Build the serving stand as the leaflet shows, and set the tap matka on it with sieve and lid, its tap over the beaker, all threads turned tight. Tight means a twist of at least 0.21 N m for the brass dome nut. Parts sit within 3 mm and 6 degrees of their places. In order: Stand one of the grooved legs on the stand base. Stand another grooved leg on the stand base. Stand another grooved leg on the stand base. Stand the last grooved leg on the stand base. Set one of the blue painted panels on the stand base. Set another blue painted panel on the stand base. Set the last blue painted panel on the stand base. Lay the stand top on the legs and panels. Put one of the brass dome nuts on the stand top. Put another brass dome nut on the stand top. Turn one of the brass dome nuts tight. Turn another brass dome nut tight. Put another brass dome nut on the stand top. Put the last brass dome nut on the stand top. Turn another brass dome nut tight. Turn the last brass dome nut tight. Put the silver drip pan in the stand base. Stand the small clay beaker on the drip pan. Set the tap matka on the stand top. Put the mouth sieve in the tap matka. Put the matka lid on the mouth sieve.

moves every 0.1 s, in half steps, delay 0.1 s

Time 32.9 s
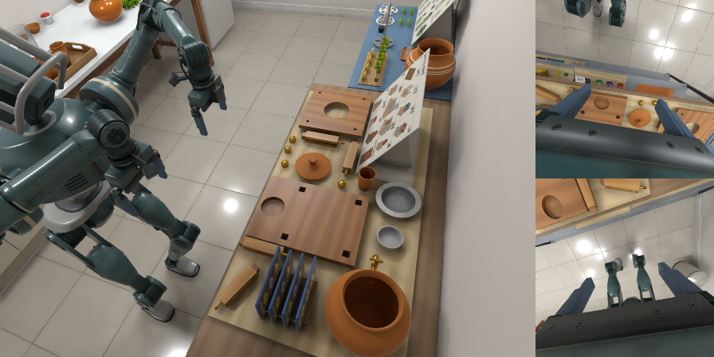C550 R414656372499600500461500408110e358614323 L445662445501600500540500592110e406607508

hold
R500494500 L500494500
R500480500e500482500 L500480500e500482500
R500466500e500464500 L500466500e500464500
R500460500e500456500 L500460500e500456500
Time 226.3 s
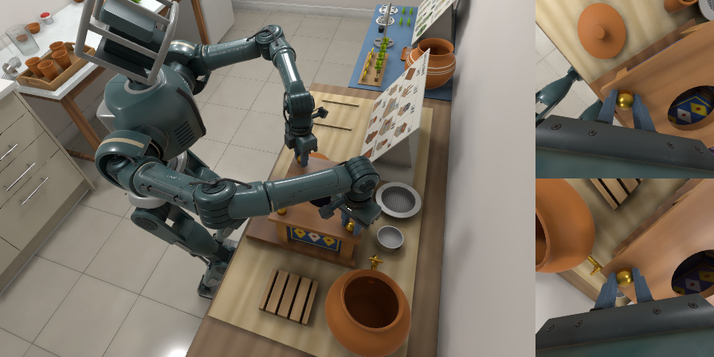C550 R537690363500600499442501582027e463633348 L510690423501600500532499405026e491633497

R500500500500620498500 L500502500500622500500
R500500502500620498500 L500502498500620500500
R500500502500620500500e499488506 L500502498500620498500
R500500502502620500500 L500502498500620498500
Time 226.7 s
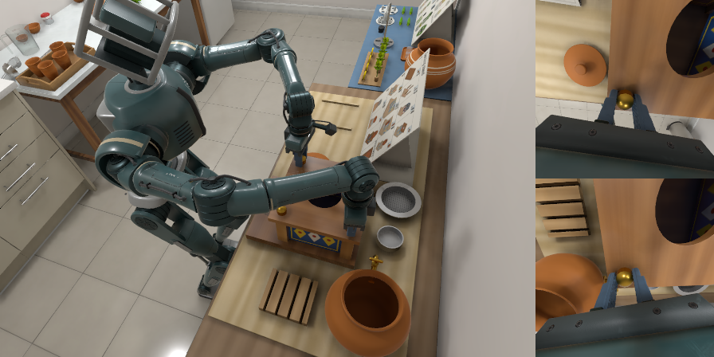C550 R537691363500600499528501596027e463632348 L510690424501600500446500416026e492636497

R500500502502620498500 L500502498500622498500
R500500502502620498500 L500502498500622500500
R500500502502620500500 L500502500500620500500
R500500502502620500500 L498502500500620498500
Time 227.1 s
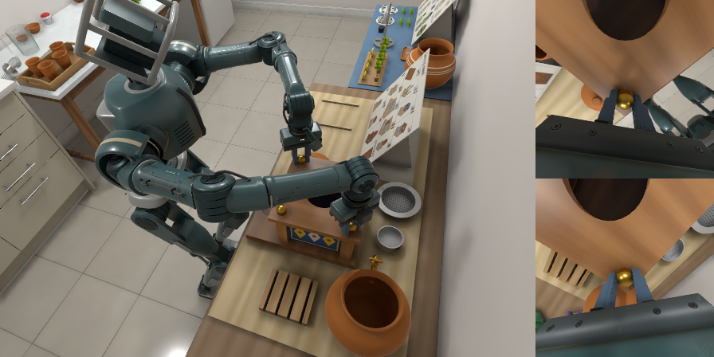C550 R537691363500600499592500539027e463629349 L510690423501600500401501490026e492638497

R500500500500620500500e500488508 L498502500500622498500
R500500500500612498500 L500502498500614498500
R500500500500570498500 L498502498500572500500
R500500500500526500500
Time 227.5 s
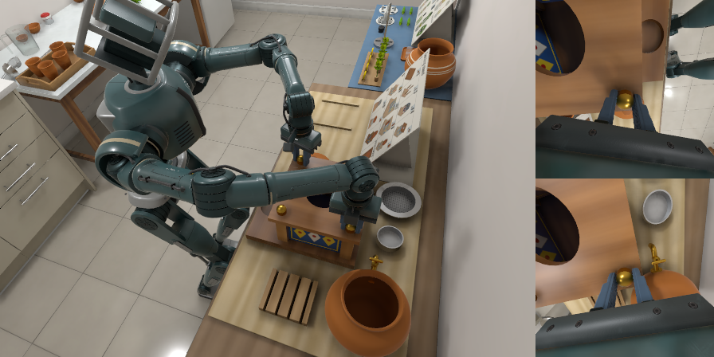C550 R537691363500600499589500455027e463627351 L510690423501600500428500570026e493640497

hold
hold
R500500500500548500500 L498502500498550500500
R500500500500590500500 L498502500498600500500
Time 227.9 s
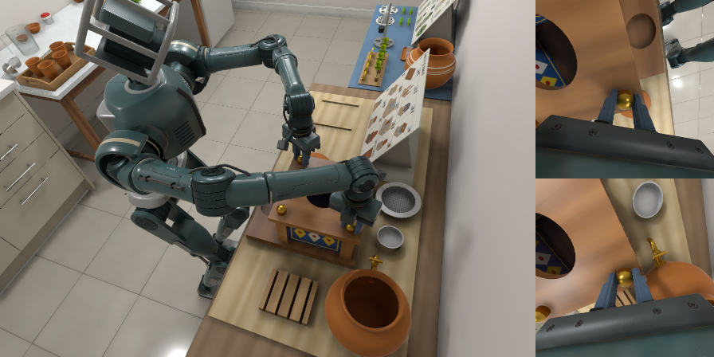C550 R537691363500600499583500445027e463627351 L510690423501600500437500577026e493640497

R500500500500570500500 L498502500500620500500
L498502498500620498500
L498502498500620500500
L498502500500620500500
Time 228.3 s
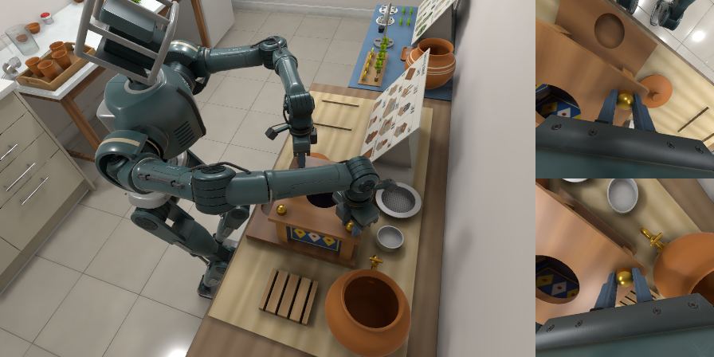C550 R537691363500600499552499414027e463626351 L510690423501600500512500599026e493641497

L498502500500622500500e500498500
L500502500500614500500
L500502500500570500500
L500502500500526500500
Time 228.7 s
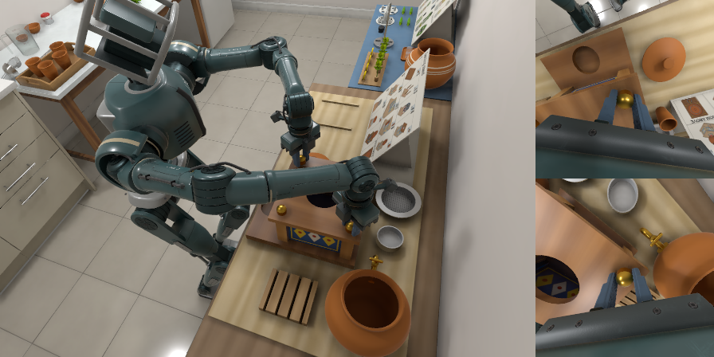C550 R537691363500600499552499414027e463626351 L510690423501600500584499554026e493641497

hold
hold
R500500500500450500510 L500502500498450500510
R500500500500402500509 L500502500498400500500
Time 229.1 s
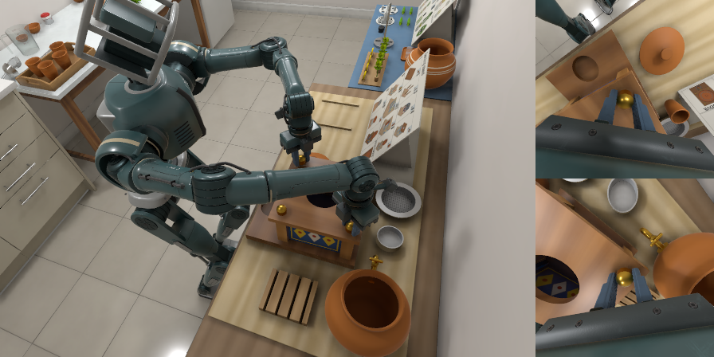C550 R537691363500600499552499415027e463627351 L510690423501600500590499544026e493642497

R500500502500382500500e499504496 L500500500500380502500
R500502500500380500500 L498500500500380502500
R500500500500380500500 L500500500500378500500
R500500498498380500500 L500500500500378500500
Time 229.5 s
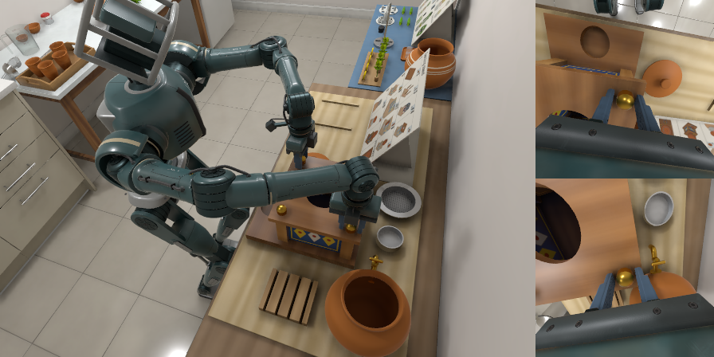C550 R537691363500600500597500478036e463628350 L510690423501600500531500595036e493641497

R500500498498380500500 L500500500498380500500
R500502500500380500500 L500500500498380500500
R500502502500380502500 L500502500500380502500
R500500500498380502500 L500502498500378502500
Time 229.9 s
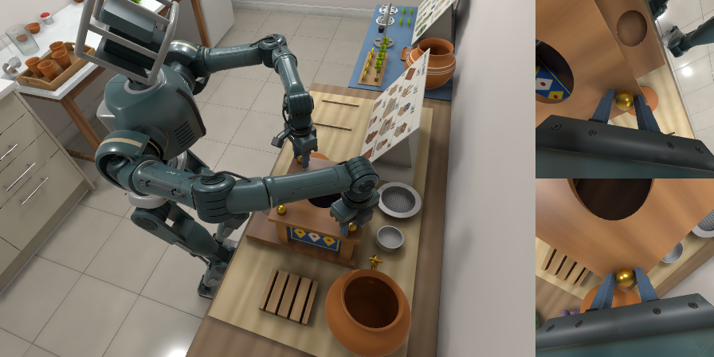C550 R537691363500600499579500562036e463630349 L510690423501600500445501583036e493640497

R500500500498380500500e500502498 L500500500500380500500
R500500500500380500500 L498500500500380500500
R500500498500380500500 L498500500498380500500
R500500498500380500500 L500500500498380500500
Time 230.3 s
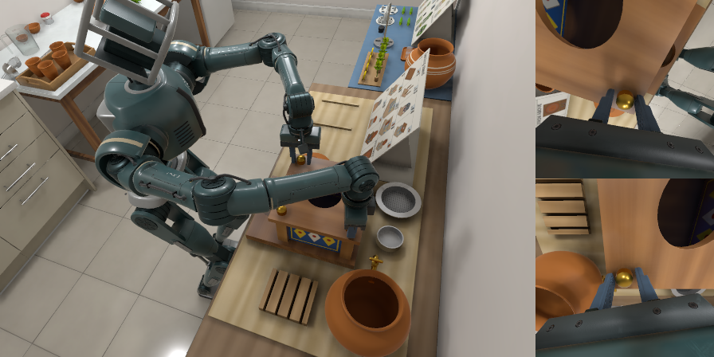C550 R537691363500600499501501600036e463632349 L510690423501600500400501509036e492638497

R500500500500380500500 L502500500500380500500e498486502
R500500500500380500500 L500502500500378502500
R500500500500380502500 L500500498500380500500
R500500500498388502500 L500502500500380500500
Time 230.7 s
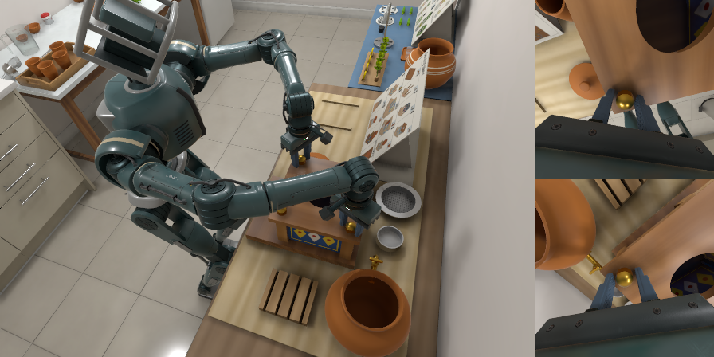C550 R537691363500600500423500563036e463633348 L510690423501600500431500428036e492636497

R500500502500430500500 L500500500500380500500
R500500500500474500500 L500500502500380502500
L500500500500378500500
L500500500500380500500e494478499
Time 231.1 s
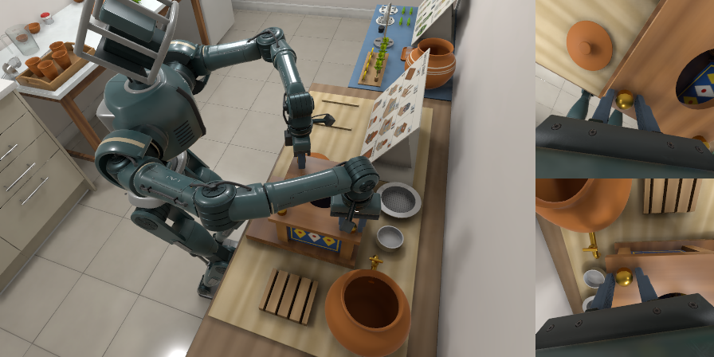C550 R537691363500600499401500515036e463635348 L510690423501600500513500401036e492634497

L498500500498380500500
R500500500500508500464 L500500500500396500464
R500500500500550498500e498490500 L500502500500478500500
R500500500500594498500 L500502498500568500500
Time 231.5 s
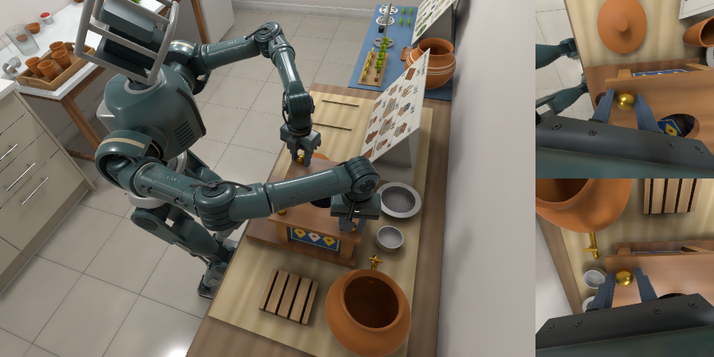C550 R537691363500600499401500517031e464635348 L510690423501600500583499445034e491630496

R500500500502616500500 L500502500500612500500
R500500500502620500500 L500502500500622500500
R500500500500620500500 L500502500500622500500
R498500500500620500500 L500502500500622500500
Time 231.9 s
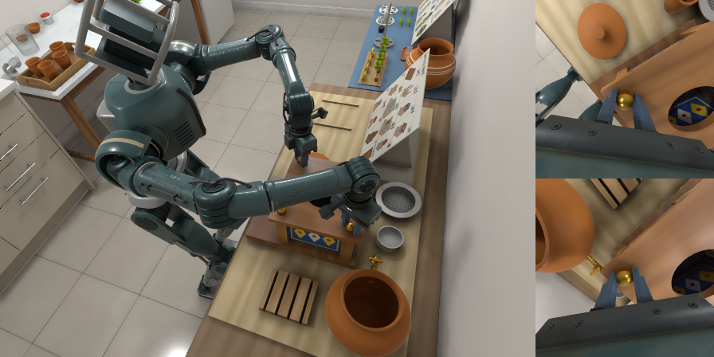C550 R537691363500600499442501581027e463633348 L510690423501600500532500405027e491632497

R498500500500620500500e499488504 L500502500500622500500
R500500500500620500500 L500502498500622498500
R500500502500620500500 L500502498500622498500
R500500502500620498500 L500502498500622500500
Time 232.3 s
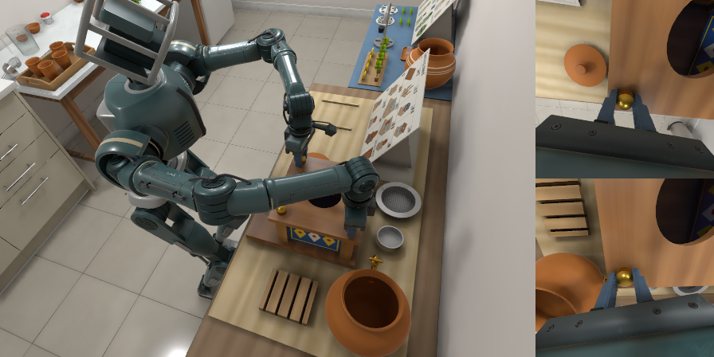C550 R537691363500600499527501596027e463631349 L510690424501600500446501416027e492635497

R500500502500620498500 L500502498500622500500
R500500502502620500500 L500502498500620500500
R500500502502620500500e501490506 L498502498498620500500
R500500502502620498500 L498502498498622500500
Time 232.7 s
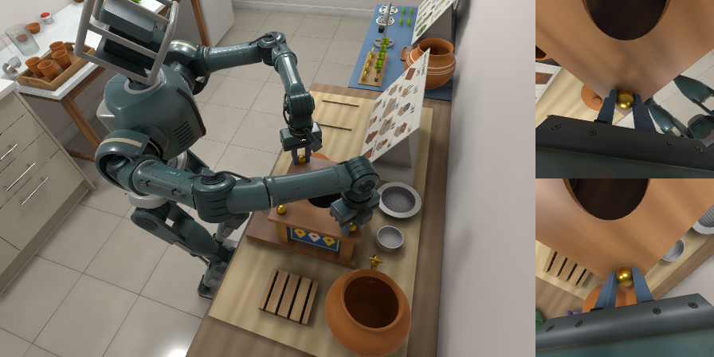C550 R537691362500600499592501540027e463630349 L510690423501600500400501490027e492638497

R500500502500620498500 L498502500500622500500
R502500502500620498500 L500502498500622498500
R502500502500620498500 L500502500500622498500
R502500500500612498500e500486508 L500502498500620500500
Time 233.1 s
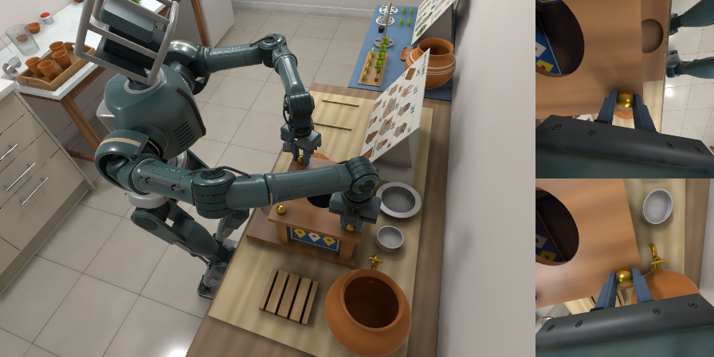C550 R537691363500600499588500453027e463628350 L510690423501600500431500572027e493640497

R502500500500570498500 L500502500500622500500
R502500500500526500500 L498502500498622500500
L498502500500620500500
L498502500500620500500
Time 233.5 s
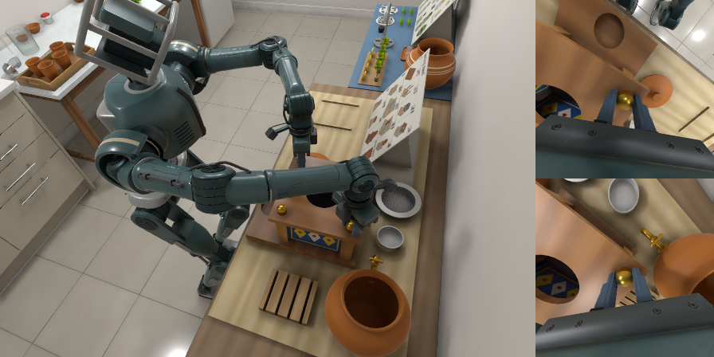C550 R537691363500600499552499415027e463626352 L510690423501600500513500599027e493641497

L498502500500622500500
L498502500500614500500
L498502500500572500500
hold
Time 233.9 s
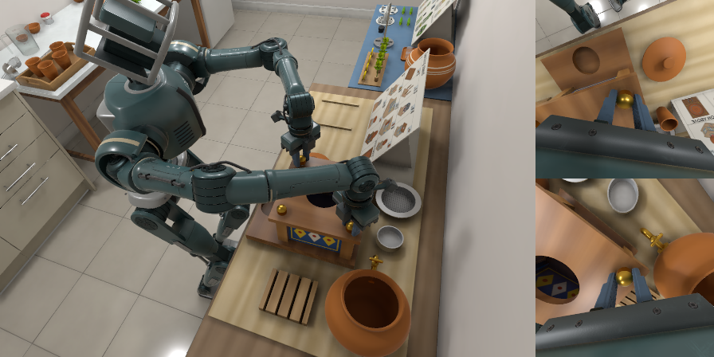C550 R537691363500600499552499414027e464626352 L510690423501600500584499554027e493642497

hold
hold
R500500500500450500510 L500502500500450500510
R500500500500400500500 L500502500500400500509
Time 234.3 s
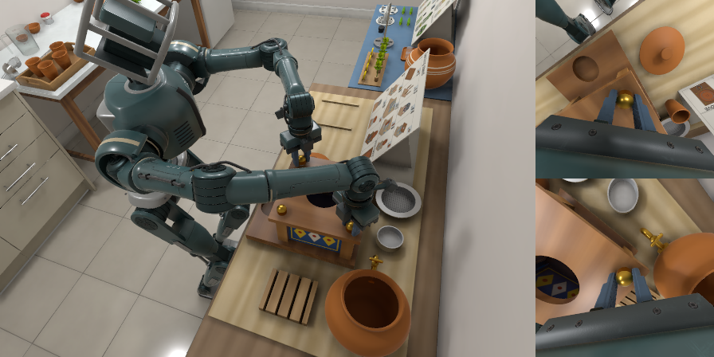C550 R537691363500600499552499414027e464626352 L510690423501600500590499544027e493643497

R500500500500380500500 L500502500498380500500e500488502
R500502500500380500500 L500502500498380500500
R500502500500380500500 L500502502500380502500
R500500498498382500500 L498504500500380502500
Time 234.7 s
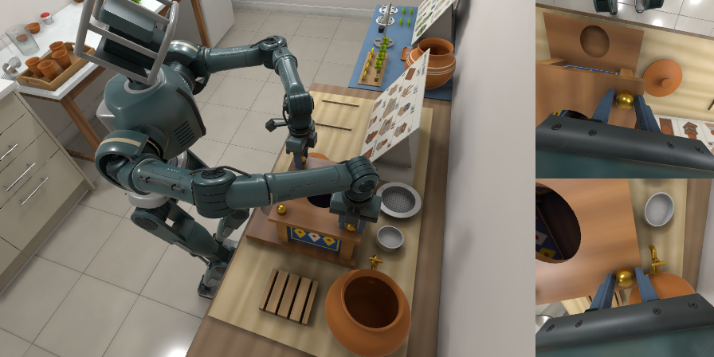C550 R537691363500600499598500478037e463628350 L510690423502600500531500595036e493641497

R500500498498380500500 L498502500500378502500
R500500500500380500500 L496504497498378502500
R500500500500380502500 L498504498498378500500
R500500500498380500500e498502498 L498504500500380500500
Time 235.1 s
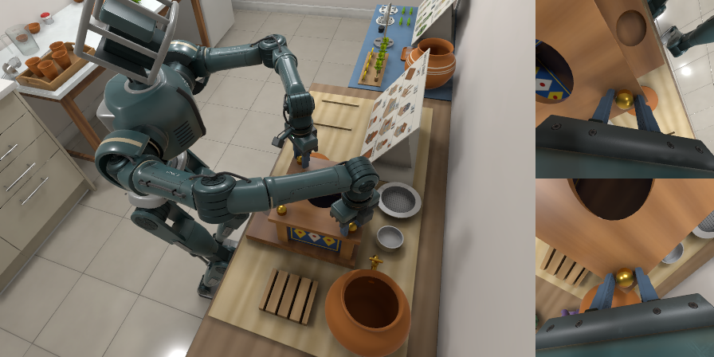C550 R537691363500600499578500562037e463631349 L510690423501600500445501584036e493640497

R500502500500380500500 L498504498498380502500
R500500500500380500500 L499504496498378500500
R500500500500380500500 L500504498498378500500
R500500498500380500500 L500504498498380500500
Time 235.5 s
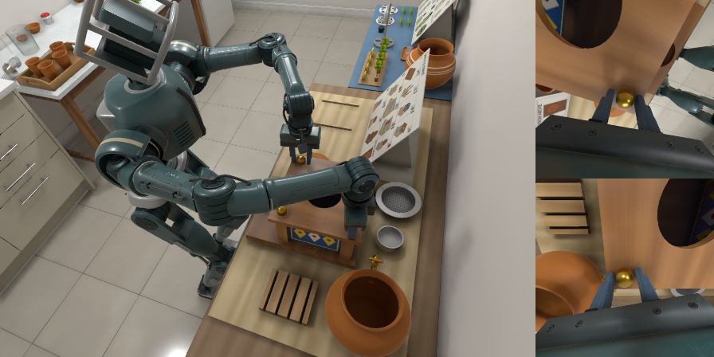C550 R537691363500600499500501600037e463632348 L510690424501600500400501509036e492638497

R500502498498380502500 L502504498498378500500
R500502500498380502500 L500502498498378500500e498486500
R500500500500380500500 L500502500500378500500
R500498500500380500500 L498504502500378502500
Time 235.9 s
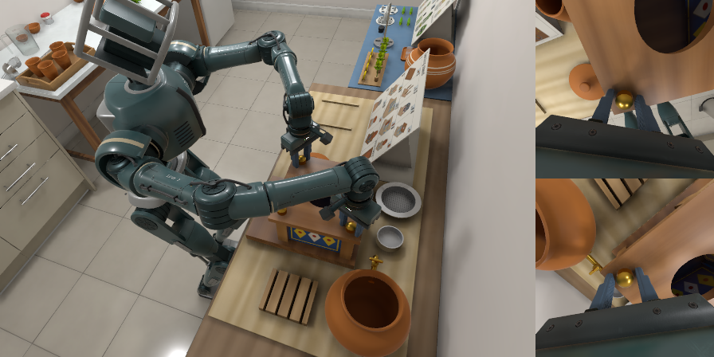C550 R537691363500600499422501563037e464634348 L510690423501600500430501428036e492636497

R500500500500380500500e500500500 L500504500500380502500
R500502500500380502500 L500504500500380502500
R500500500498380502500 L498504500500380500500
R500500500500380500500 L496504499500378500500
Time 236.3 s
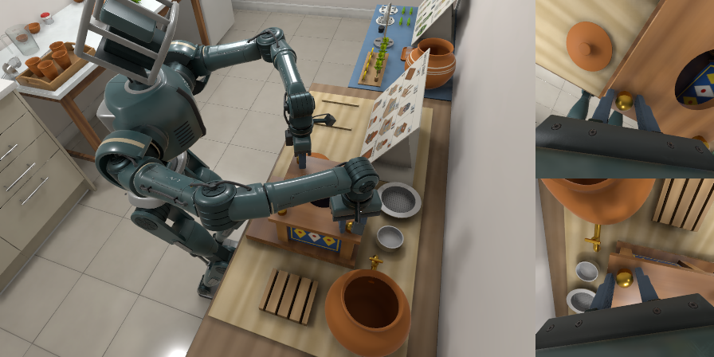C550 R537691363500600499402500479037e463635348 L510690423501600500513500401036e492634497

R500500500500382500500 L496504497498378502500
R500500498500398500463 L498504498498396502464
R500500500500478500500 L498504498500480500500
R500500500500568500500 L499504496500568500500
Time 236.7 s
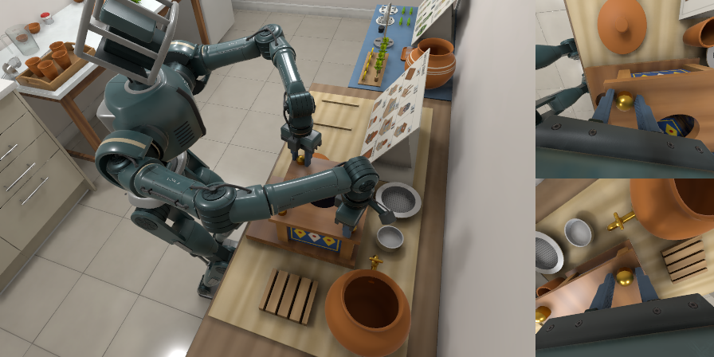C550 R537691363500600499451499413035e463636347 L510690424501600500583499444033e491632497

R500500500500612500500e501488504 L498504498500612500500
R500500500500620500500 L498504500498622500500
R500502500500620500500 L498504500498622500500
R500502500500620500500 L498504500500624500500
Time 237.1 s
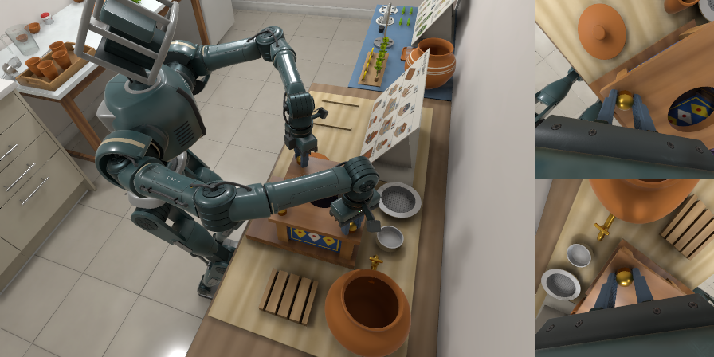C550 R537691363500600499408500461027e463635348 L510690423501600500532500405027e492634496

R500502500500620498500 L498504500500624500500
R500502500500620498500 L498504500500624500500e501508504
R500502500502620498500 L500504500500624500500
R500502500502620498500 L500504500500624500500
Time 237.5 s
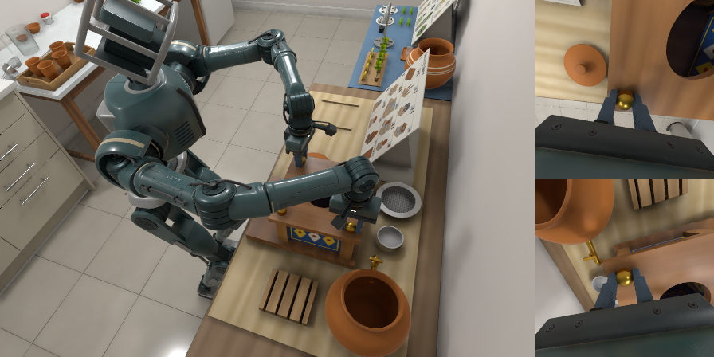C550 R537691363500600499412500548027e464634348 L510690423501600500446501416027e492636497

R500502500500620500500e497490504 L500504500498624500500
R500502500500620500500 L500504500498624500500
R500502500500620500500 L500504500500624500500
R500502500500622500500 L500504500500624498500
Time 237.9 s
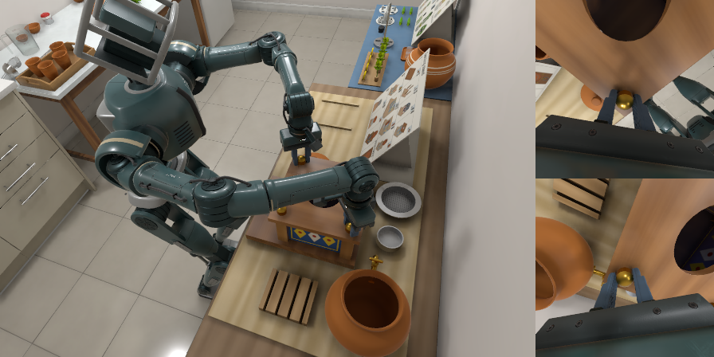C550 R537691363500600499482501598027e463632348 L510690423501600500401501489027e492638497

R500502500500620500500 L500504500500622498500
R500502500500620500500 L500504500500624498500
R500502500500620498500e499486504 L500504500500624498500
R500502502500620498500 L500504500500624500500
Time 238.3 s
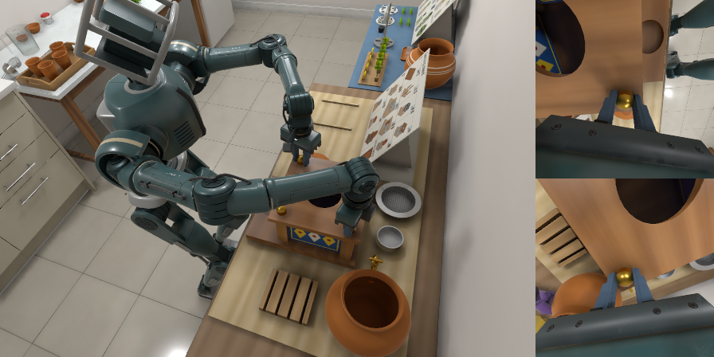C550 R537691363500600499566501575027e463631349 L509690423501600500430501571027e493640497

R500502502500620500500 L502504500500624500500
R500502502502620500500 L502504500500624498500
R500502502502620498500 L502504498500622498500
R502502502502620498500 L500504498500622500500
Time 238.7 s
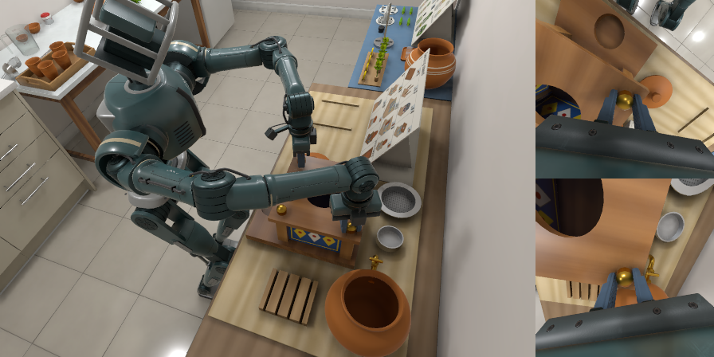C550 R537691363500600499600500496027e463629350 L509690423501600500512500599027e493641497

R502502502502620500500 L500504498500624500500
R502502502502612500500 L500504498500616500500
R500502502500570500500 L500504498500574500500
R500500500500526500500 L500504498500530500500
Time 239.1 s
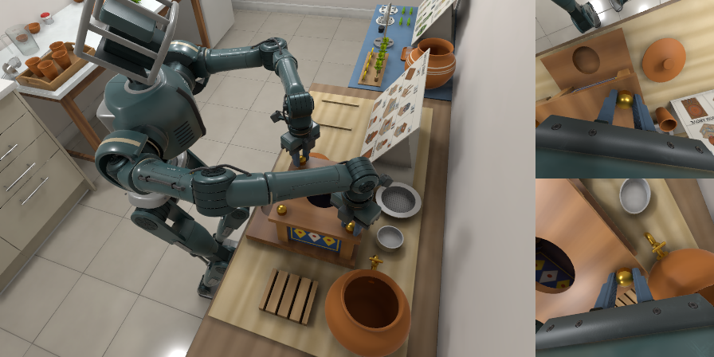C550 R537691363500600499561499421027e463627351 L510690423501600500584499555027e493642497

hold
hold
R500500502500448500510e500498500 L500504500498452500510
R500500502500400500509 L500506500498402500509
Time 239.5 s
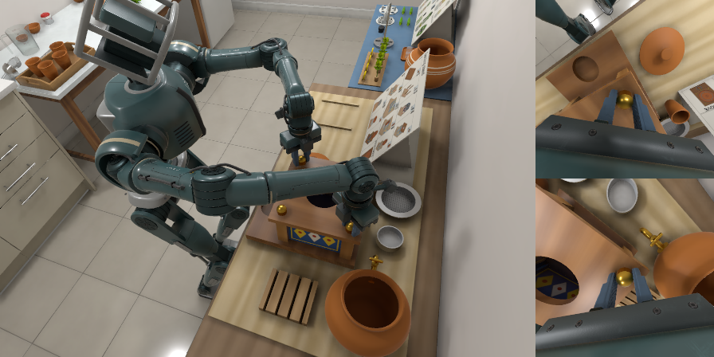C550 R537691363500600499551499414027e463627351 L510690423501600500590499544027e493643497

R500500500500382500500 L500506498500382500500e498488500
R500502498500380500500 L500506502500378502500
R502502498500380500500 L500506502500378502500
R502500498498380500500 L502506500500378502500
